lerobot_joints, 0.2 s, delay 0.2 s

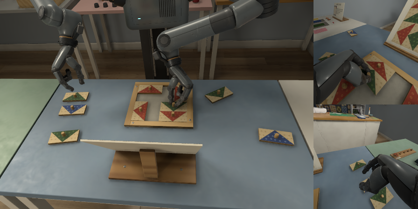R joints 115 119 -121 135 -120 56 -71, 465 -305 131, 30 36 -88, 63 -77 -10, 15, tips 17 24 124, 25 68 125, 6 44 74, -13 40 66. L joints 81 50 -88 120 -135 90 -14, 482 55 28, 39 -35 -85, -48 -87 14, 2, tips 16 -31 124, 24 -56 125, 6 -44 68, -13 -41 60. Torso joints 625. Camera 1103 20 620, -72 -4 -69, 1 100 -7
{"right_j1.pos": 114.7, "right_j2.pos": 118.8, "right_j3.pos": -121.3, "right_j4.pos": 134.8, "right_j5.pos": -120.0, "right_j6.pos": 55.8, "right_j7.pos": -71.3, "right_grip.pos": 16, "right_thumb_x.pos": 16.6, "right_thumb_y.pos": 24.4, "right_thumb_z.pos": 123.8, "right_index_x.pos": 25.4, "right_index_y.pos": 68.4, "right_index_z.pos": 125.5, "right_middle_x.pos": 5.6, "right_middle_y.pos": 43.7, "right_middle_z.pos": 74.5, "right_ring_x.pos": -13.1, "right_ring_y.pos": 40.3, "right_ring_z.pos": 66.5, "left_j1.pos": 80.7, "left_j2.pos": 49.5, "left_j3.pos": -88.2, "left_j4.pos": 119.7, "left_j5.pos": -135.1, "left_j6.pos": 89.8, "left_j7.pos": -13.8, "left_grip.pos": 2, "left_thumb_x.pos": 16.2, "left_thumb_y.pos": -31.2, "left_thumb_z.pos": 124.1, "left_index_x.pos": 24.3, "left_index_y.pos": -56.0, "left_index_z.pos": 125.5, "left_middle_x.pos": 5.6, "left_middle_y.pos": -43.7, "left_middle_z.pos": 68.2, "left_ring_x.pos": -13.3, "left_ring_y.pos": -41.1, "left_ring_z.pos": 60.2, "t1.pos": 624.5}

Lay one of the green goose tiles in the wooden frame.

{"right_j1.pos": 114.8, "right_j2.pos": 118.8, "right_j3.pos": -121.3, "right_j4.pos": 134.8, "right_j5.pos": -120.0, "right_j6.pos": 55.8, "right_j7.pos": -71.3, "right_grip.pos": 16, "right_thumb_x.pos": 16.5, "right_thumb_y.pos": 24.5, "right_thumb_z.pos": 123.8, "right_index_x.pos": 25.8, "right_index_y.pos": 69.0, "right_index_z.pos": 125.5, "right_middle_x.pos": 5.6, "right_middle_y.pos": 43.8, "right_middle_z.pos": 73.7, "right_ring_x.pos": -13.2, "right_ring_y.pos": 40.3, "right_ring_z.pos": 66.6, "left_j1.pos": 82.9, "left_j2.pos": 52.1, "left_j3.pos": -85.1, "left_j4.pos": 122.1, "left_j5.pos": -129.7, "left_j6.pos": 95.1, "left_j7.pos": -12.0, "left_grip.pos": 13, "left_thumb_x.pos": 16.3, "left_thumb_y.pos": -22.8, "left_thumb_z.pos": 124.1, "left_index_x.pos": 25.4, "left_index_y.pos": -66.8, "left_index_z.pos": 125.3, "left_middle_x.pos": 5.6, "left_middle_y.pos": -43.7, "left_middle_z.pos": 71.2, "left_ring_x.pos": -13.3, "left_ring_y.pos": -40.1, "left_ring_z.pos": 62.2, "t1.pos": 624.6}
